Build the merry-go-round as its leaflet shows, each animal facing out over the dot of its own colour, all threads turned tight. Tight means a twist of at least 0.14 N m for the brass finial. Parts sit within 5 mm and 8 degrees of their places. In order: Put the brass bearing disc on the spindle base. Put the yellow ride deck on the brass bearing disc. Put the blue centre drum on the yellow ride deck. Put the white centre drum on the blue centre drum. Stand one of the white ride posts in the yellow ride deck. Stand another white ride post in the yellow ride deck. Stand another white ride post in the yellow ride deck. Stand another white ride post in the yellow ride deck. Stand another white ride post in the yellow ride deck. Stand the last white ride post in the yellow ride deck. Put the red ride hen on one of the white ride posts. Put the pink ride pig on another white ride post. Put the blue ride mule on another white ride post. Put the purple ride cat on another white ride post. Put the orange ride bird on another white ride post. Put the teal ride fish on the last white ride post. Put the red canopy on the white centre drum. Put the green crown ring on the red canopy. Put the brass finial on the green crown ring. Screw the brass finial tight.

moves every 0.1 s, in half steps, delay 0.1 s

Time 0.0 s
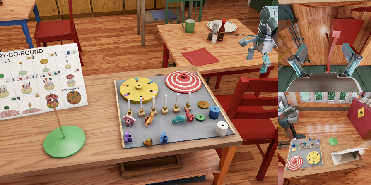C539 R624641478500600500483500598096e624590453

hold
B505500500
B518500500
B533500500
B540499500
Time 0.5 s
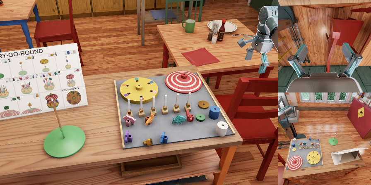C539 R621642477499600500483500599096e622590453

B534499500
B518500500
hold
hold
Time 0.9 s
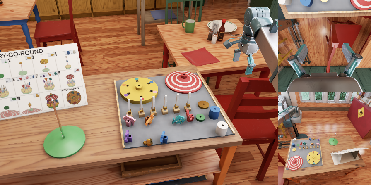C539 R608641475500600500483500598096e609590451

hold
hold
hold
hold
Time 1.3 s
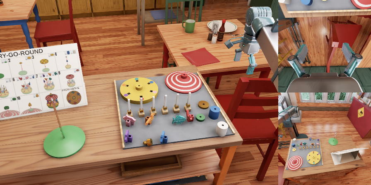C539 R609641475500600500483500598096e609590451

hold
hold
R484508497500502500500
R468516494500506504495
R445528490499518512500
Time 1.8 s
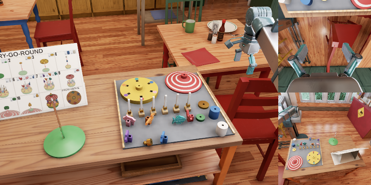C539 R609642475500600500483500599096e609590451

R429532487498534522488
R421534486500550532500
R417534488501562540493
R417534488505568544500
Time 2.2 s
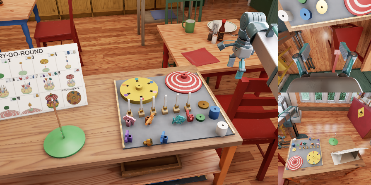C539 R598646474490600500498500600084e605594449

R419532488509570545491
R421530488515570543500
R423530488519568541494
R430530491519562537500
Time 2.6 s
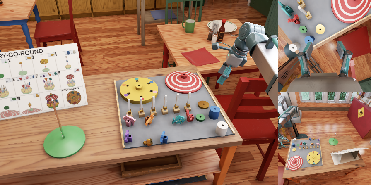C539 R585652472469594512536500593070e604602440

R440528494520554532500
R460528495515538521500
R476528496509522511500
R490520499504510504500
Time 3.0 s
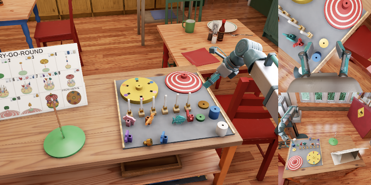C539 R575657471460585533564500577066e600611427

hold
R500504500
hold
hold
hold
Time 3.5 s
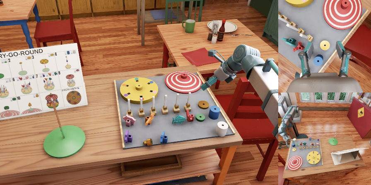C539 R573659470460584536567500574066e599614425

R500514498
R500532496
R500552496
R500562498
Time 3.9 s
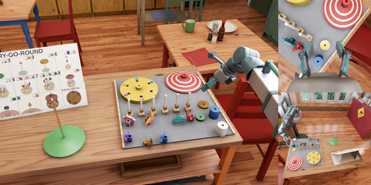C539 R573662470460584536567500574066e599615425

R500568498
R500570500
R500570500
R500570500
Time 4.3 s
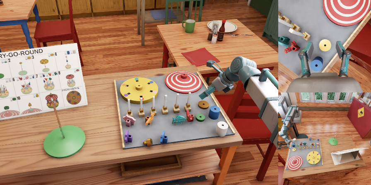C539 R573673470460584536567500574066e599624424

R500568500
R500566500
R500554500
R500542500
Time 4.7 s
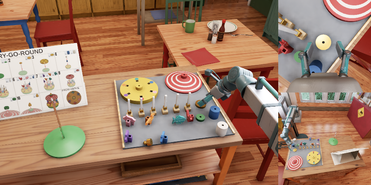C539 R573684470460584536567500574066e599633424

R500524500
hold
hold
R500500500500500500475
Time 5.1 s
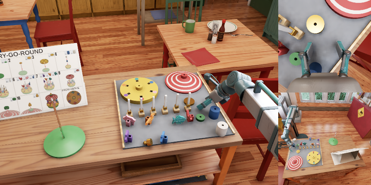C539 R573689470460584536567500574066e599638425

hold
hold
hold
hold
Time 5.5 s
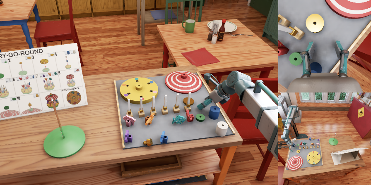C539 R573689470460584536567500574053e599638425

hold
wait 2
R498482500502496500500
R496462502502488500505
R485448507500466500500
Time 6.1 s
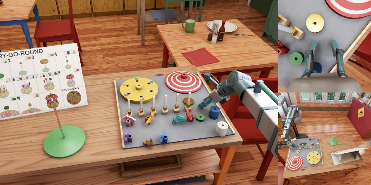C539 R573688470460584536567500574041e599638425

R473448510500442500510
R463458515500422500500
R457466517500410500505
R457468517500406500500
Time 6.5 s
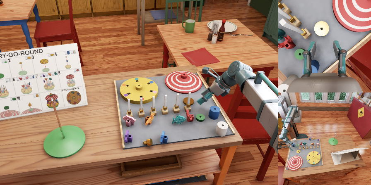C539 R570680471452584525545499589051e599631432

R457470517498404500505
R459472517498402500500
R459472517498404500504
R463474515500412500500
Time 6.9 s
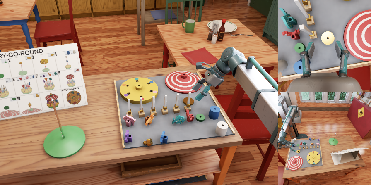C539 R563675474446584497493500600061e596627451

R467480514500424500500
R477496508500444500500
R485512507498464500500
hold
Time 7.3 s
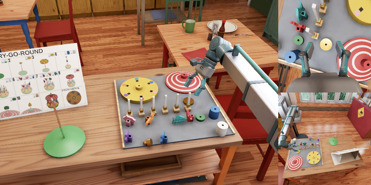C539 R557672476453584474450500587064e587624467

hold
R500504500500498500500
hold
hold
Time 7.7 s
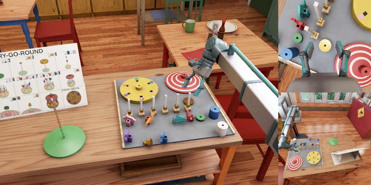C539 R556673477455584469443500582064e585625469

hold
R500514500
R500528502
R500544502
R500554502
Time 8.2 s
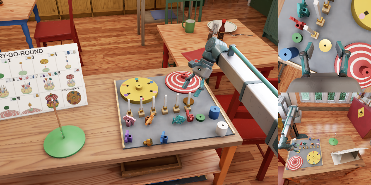C539 R557675477455584469443500582064e585627469

R500558500
R500558500
R500546500
R500534500
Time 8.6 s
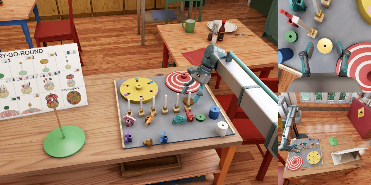C539 R556684477455584469443500582064e585635470

R500520500
hold
hold
R500500500500500500476
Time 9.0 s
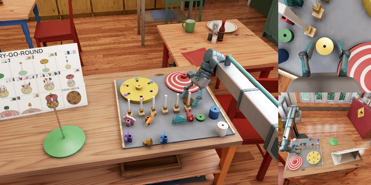C539 R556689477455584469443500582064e585639470

hold
hold
hold
hold
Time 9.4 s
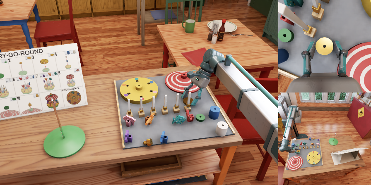C539 R557688477455584469443500582050e585639470

hold
hold
hold
R500482500
R500458500502500498500
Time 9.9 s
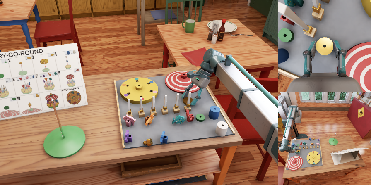C539 R557688477455584469443500582050e586639470

R498422500
R496396496504500496500
R490374495502502494500
R484364493502504494500
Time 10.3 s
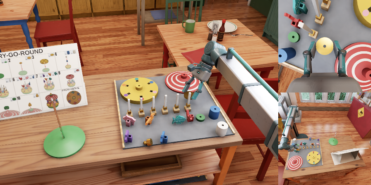C539 R556676477457585471444499583050e585630469

R475360488502506494500
R465362483502506496500
R453366479502508496500
R442370476502510496500
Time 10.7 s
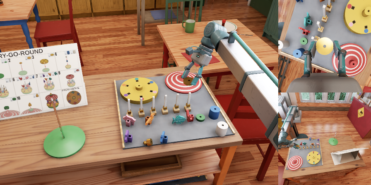C539 R552654475459587474446500584050e581609466

R432378471502514498500
R420386466502516498500
R409398459500518500500
R401406457500518500500
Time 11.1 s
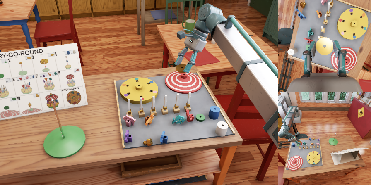C539 R541634470459588478453500588050e572591460

R393418452500520502500
R387428450500520502500
R381438447500522502500
R378446447500524502500
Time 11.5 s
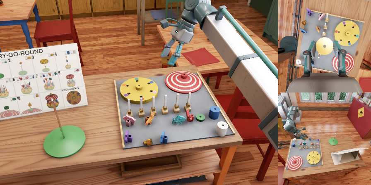C539 R523621463456588483463500593050e558578451

R374454447500524504500
R372460445498524504500
R372462445498524504500
R372464445500524504500
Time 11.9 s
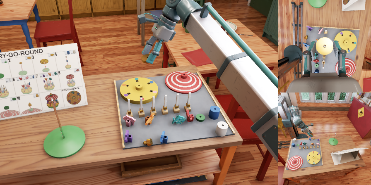C539 R502613454453588489476500597050e541571441

R372464445500524504500
R372464443500524504500
R372462443500526504500
R372464445500526504500
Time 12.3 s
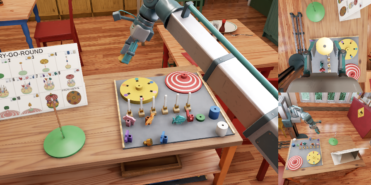C539 R481607445451587495489500599050e524567430

R372464445500526506500
R372464445500524506500
R374464445500524504500
R374464445500524504500
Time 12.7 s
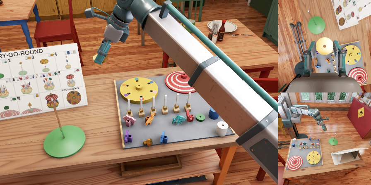C539 R460602436449586502504500600050e507562419

R372464445502524504500
R372466443502524504500
R372474443502524504500
R374490445500524504500
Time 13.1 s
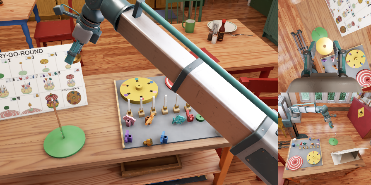C539 R439596428448585510518500598050e488558408

R387528452500522504500
R407568459500518504500
R438604471
R467624484502506502500
